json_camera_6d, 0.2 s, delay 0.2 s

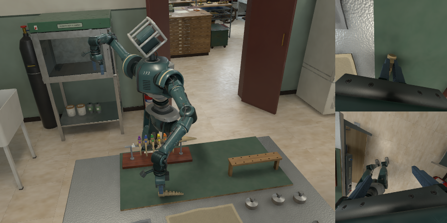R -489 -289 1914, 3 87 49, -62 -36 69, 110. L -33 405 1386, 4 87 49, -3 -49 87, 10. Base. Camera 1079, -3 -87 -49
{"right": {"position": [-0.489, -0.289, 1.914], "rotation": [-0.782, 0.327, -0.531, -0.623, -0.363, 0.693], "gripper": 0.110}, "left": {"position": [-0.033, 0.405, 1.386], "rotation": [-0.999, 0.045, -0.006, -0.027, -0.487, 0.873], "gripper": 0.010}, "base": [0.000, 0.000, 0.000]}

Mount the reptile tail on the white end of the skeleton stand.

{"right": {"position": [-0.489, -0.290, 1.914], "rotation": [-0.782, 0.327, -0.531, -0.623, -0.363, 0.693], "gripper": 0.110}, "left": {"position": [-0.035, 0.395, 1.382], "rotation": [-0.999, 0.043, -0.002, -0.023, -0.487, 0.873], "gripper": 0.000}, "base": [0.000, 0.000, 0.000]}
